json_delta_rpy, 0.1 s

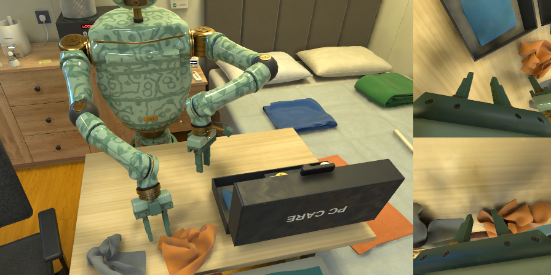R 701 -22 26, 44 9 -89, -20 98 0, 42. L 529 148 116, 17 0 -98, 76 -64 14, 39. Base. Camera 1301 -11 811, -79 17 -59, 21 98 0

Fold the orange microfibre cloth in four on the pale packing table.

{"right": {"position": {"x": 1.9, "y": 0.6, "z": -2.3}}}
